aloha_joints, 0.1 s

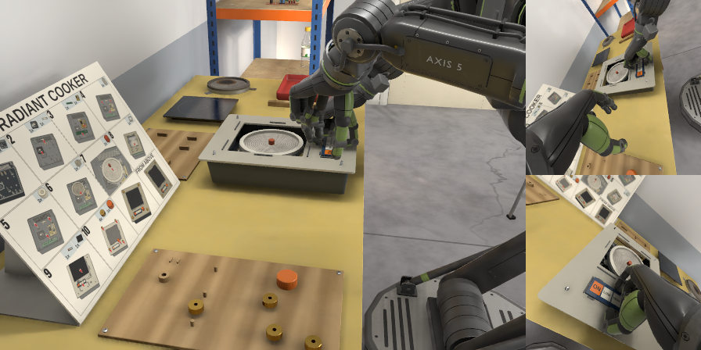R joints 69 11 -93 116 31 -98 102, 384 54 63, 0 6 -100, 100 0 0, 27, tips 16 18 107, 16 76 108, 6 43 70, -10 41 60, -22 41 54. L joints 73 88 -67 116 112 -63 -34, 383 319 196, 1 -1 -100, -53 85 -1, 59, tips 15 -10 124, 24 -84 125, 6 -84 125, -10 -40 66, -21 -39 60. Torso joints 352. Base. Camera 350 1015 506, 17 -87 -47, -98 -19 0
[1.279, 1.533, -1.177, 2.027, 1.949, -1.099, -0.587, 0.61, 0.015, -0.010, 0.124, 0.024, -0.084, 0.125, 0.006, -0.084, 0.125, -0.010, -0.040, 0.066, -0.021, -0.039, 0.060, 1.210, 0.200, -1.625, 2.028, 0.548, -1.711, 1.782, 0.28, 0.016, 0.018, 0.107, 0.016, 0.076, 0.108, 0.006, 0.043, 0.070, -0.010, 0.041, 0.060, -0.022, 0.041, 0.054, 0.352, 0.000, 0.000, 0.000]

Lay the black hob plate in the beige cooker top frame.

[1.279, 1.533, -1.177, 2.027, 1.948, -1.099, -0.587, 0.61, 0.015, -0.009, 0.124, 0.024, -0.084, 0.125, 0.006, -0.084, 0.125, -0.010, -0.040, 0.066, -0.021, -0.039, 0.060, 1.210, 0.201, -1.625, 2.028, 0.548, -1.711, 1.783, 0.27, 0.016, 0.019, 0.107, 0.016, 0.075, 0.108, 0.006, 0.043, 0.073, -0.010, 0.042, 0.063, -0.022, 0.041, 0.057, 0.352, 0.000, 0.000, 0.000]
